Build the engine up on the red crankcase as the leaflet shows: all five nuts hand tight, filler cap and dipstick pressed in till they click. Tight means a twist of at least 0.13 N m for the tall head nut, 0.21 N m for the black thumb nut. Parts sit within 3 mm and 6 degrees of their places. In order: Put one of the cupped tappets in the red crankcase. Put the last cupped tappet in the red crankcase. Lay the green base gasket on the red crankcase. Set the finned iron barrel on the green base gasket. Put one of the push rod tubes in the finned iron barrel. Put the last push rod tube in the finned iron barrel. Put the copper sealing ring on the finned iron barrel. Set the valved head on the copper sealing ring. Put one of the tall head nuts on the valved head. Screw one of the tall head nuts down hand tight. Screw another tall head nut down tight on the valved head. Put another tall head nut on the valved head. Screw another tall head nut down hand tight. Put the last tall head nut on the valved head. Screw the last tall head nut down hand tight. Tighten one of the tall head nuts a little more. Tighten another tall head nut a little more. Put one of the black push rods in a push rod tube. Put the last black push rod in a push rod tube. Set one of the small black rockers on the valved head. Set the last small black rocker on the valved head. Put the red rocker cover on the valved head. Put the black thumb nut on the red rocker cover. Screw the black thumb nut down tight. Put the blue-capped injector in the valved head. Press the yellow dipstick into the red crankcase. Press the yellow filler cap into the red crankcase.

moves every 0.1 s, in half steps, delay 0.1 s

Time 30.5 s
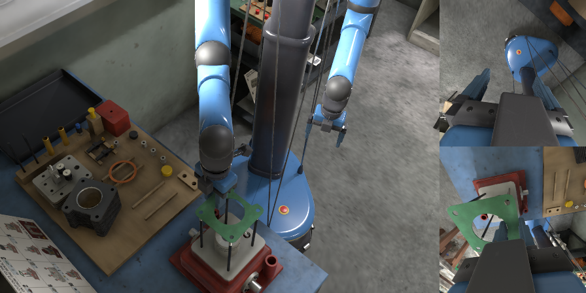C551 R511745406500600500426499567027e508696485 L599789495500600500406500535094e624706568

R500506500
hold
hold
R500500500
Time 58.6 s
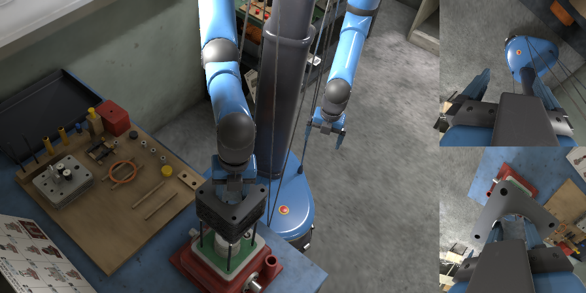C551 R520726398500600500400500495046e512686476 L599791495500600500406500535094e624708568

R502474505497500501540
R504474505497500501540
R503474504497500501540
R503472504497500501540
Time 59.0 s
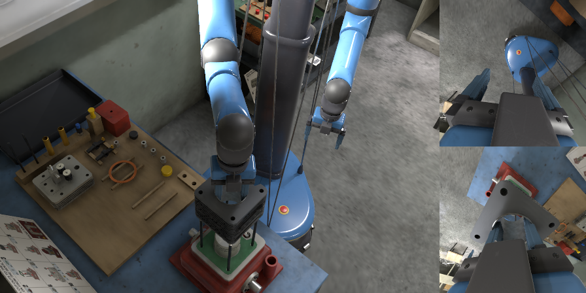C551 R520726398500600500400500495046e512686476 L599791495500600500406500535094e624708568

R502472505497500501540
R502472505497500501540
R502474505497500501540
R502474505497500501540
R502472505497500501540
R503472504497500501540
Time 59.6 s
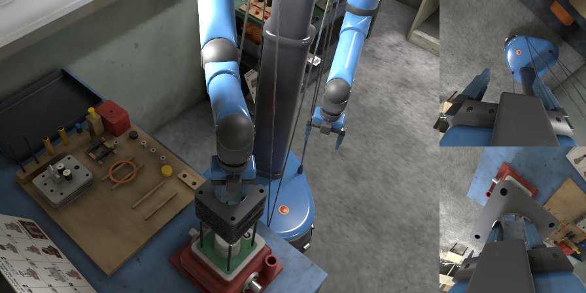C551 R520727398500600500400500495046e512686476 L599791495500600500406500535094e624708568

R503472504497500501540
R502472505497500501540
R502472505497500501540
R502474505499500502540
R503474506499500502540
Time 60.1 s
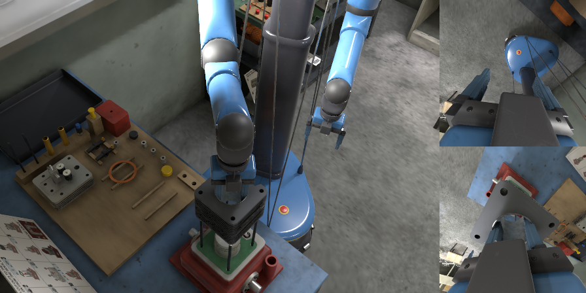C551 R520726398500600500400500495046e512686476 L599791495500600500406500535094e624708568

R504472505497500501540
R503472504497500501540
R502472505497500501540
R502472505497500501540
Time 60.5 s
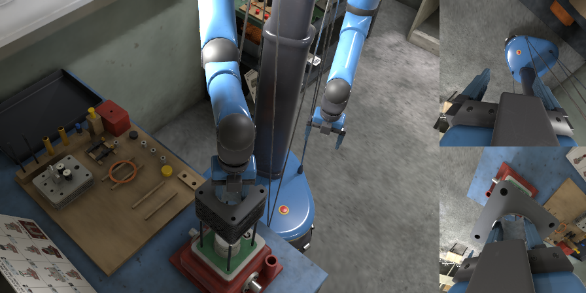C551 R520726398500600500400500495046e512686476 L599791495500600500406500535094e624708568

R502472505497500501540
R503472504497500501540
R503474504497500501540
R502474505497500501540
R502472505497500501540
R502474505497500501540
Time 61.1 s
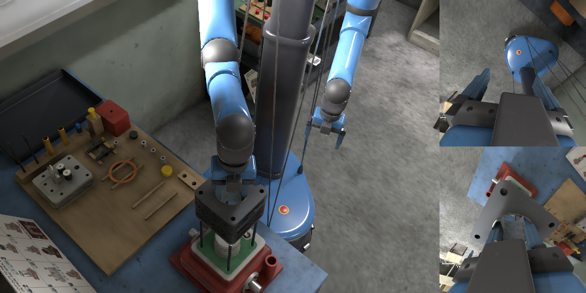C551 R520726398500600500400500495046e512686476 L599791495500600500406500535094e624708568

R502478505496500500540
R502482505496500500540
R500482504497500501540
R502484505499500502540
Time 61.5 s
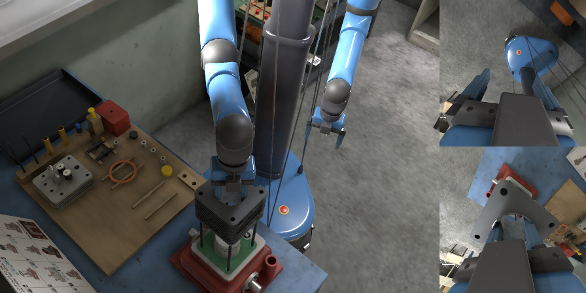C551 R520728398500600498400500495046e512687477 L599791495500600500406500535094e624708568

R502484505499500502540
R503482506497500501540
R503476504497500501540
R503472504497500501540
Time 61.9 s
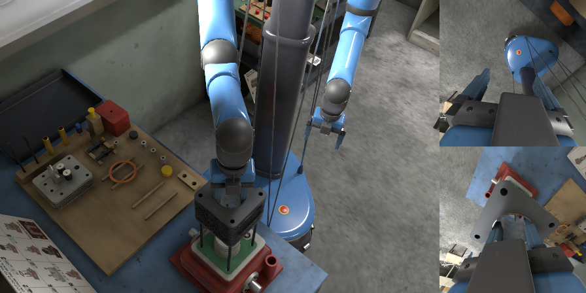C551 R520730398500600499400500495046e512688477 L599791495500600500406500535094e624708568

R503470504497500501540
R502472505497500501540
R502472505497500501540
R502472505497500501540
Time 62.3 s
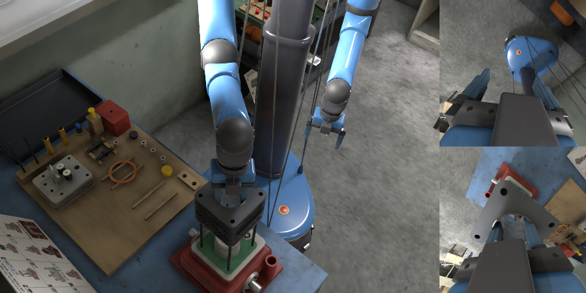C551 R520730398500600499400500495046e512688477 L599791495500600500406500535094e624708568

R503472504497500501540
R503472504497500501540
R503472504497500501540
R503472504497500501540
R503474504497500501540 L502500505
R502482505497500501540e500504496 L502510505e500510500
R502498505497500501540e500522496 L502524505e502526501
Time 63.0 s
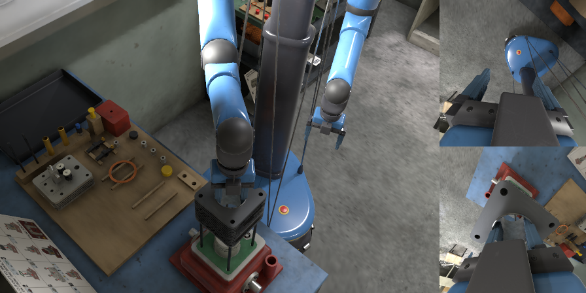C551 R520731398500600499400500495046e512688477 L599792495500600500406500535094e624708567

R502514505497500501540e500534496 L502538505e502540501
R503520504497500501540e500538496 L502542505e500542500
R503514504497500501540e500534496 L502540505e500540500
R503502504497500501540e501528494 L502528505e502534501
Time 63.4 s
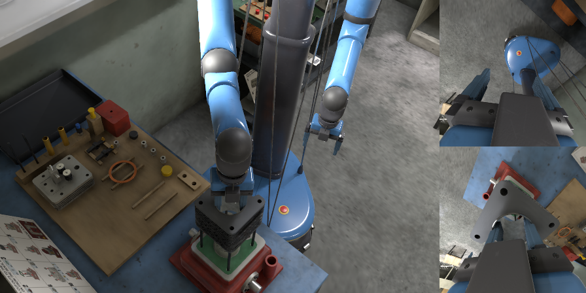C551 R520740398500600499400500495046e512698477 L599801495500600500406500535094e624717567

R502484505497500501540e501512494 L501512507e502518501
R502472505497500501540
R503468504497500501540
R503472504497500501540
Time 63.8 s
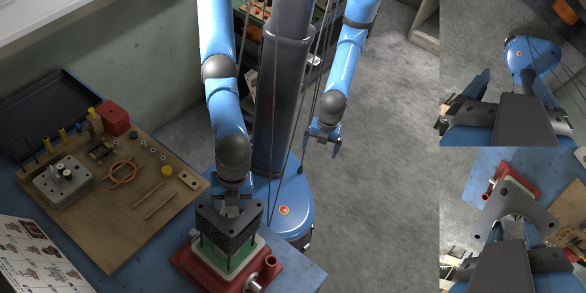C551 R520742398500600499400500495046e512700477 L599803495500600500406500535094e625719567

R503474504497500501540
R503474504497500501540
R503472504497500501540
R503472504497500501540
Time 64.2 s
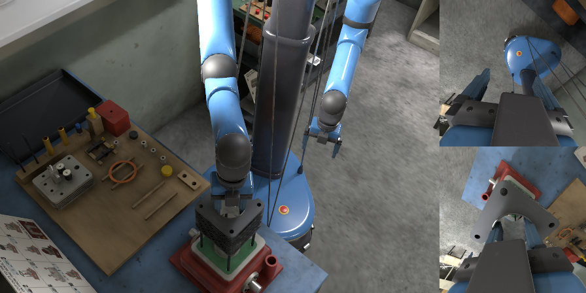C551 R520742398500600499400500495046e512700477 L599803495500600500406500535094e625719567

R502472505497500501540
R502472505497500501540
R501472503497500501540
R501472503497500501540
R503486504497500501540
R502514505498500499540
R502544505500500500540
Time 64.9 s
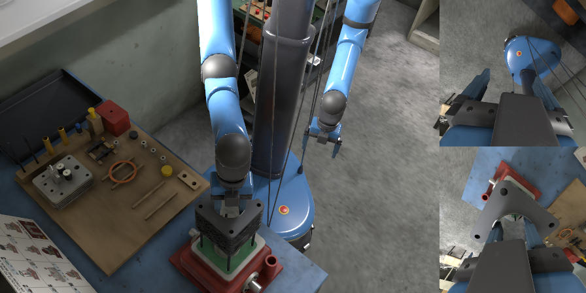C551 R519743398500600499400500495046e512700477 L599803495500600500406500535094e625719567

R500564504499500502540
R502566505497500501540
R502560505497500501540
R502542505499500502540
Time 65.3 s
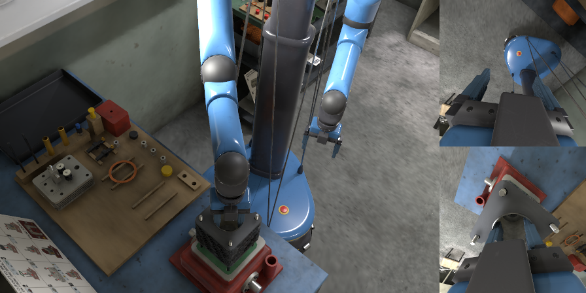C551 R519763398500600499400500495046e512703479 L599803495500600500406500535094e625719567

R502520505499500502540
R502496505500500500540
R501488507500500500540 L502498505
R501488507500500500540
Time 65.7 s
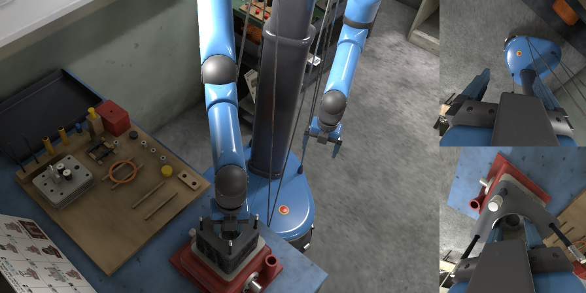C551 R519770398500600499400500495046e512701478 L599803495500600500406500535094e625719567

R501488507500500500540
R501488507500500500540
R501488507500500500540
R501488507500500500540
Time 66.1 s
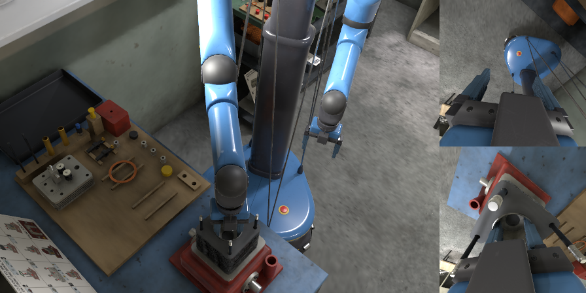C551 R519770398500600498400500495046e512701478 L599803495500600500406500535094e624719567

R501488507500500500540
R501488507500500500540
R501488507500500500540
R501488507500500500540
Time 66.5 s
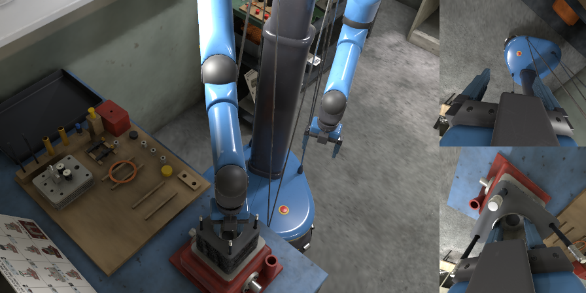C551 R519770398500600498400500495046e512701478 L599803495500600500406500535094e624719567

R501488507500500500540
R501488507500500500490
R501488507500500500490
R501488507500500500490
hold
R502502510500500500497
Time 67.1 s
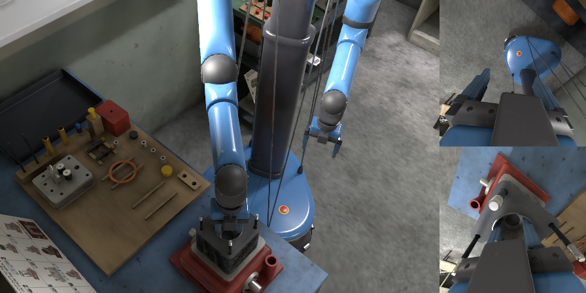C551 R520768397500600498400500495036e512701478 L599803495500600500406500535094e624719567

hold
hold
hold
hold
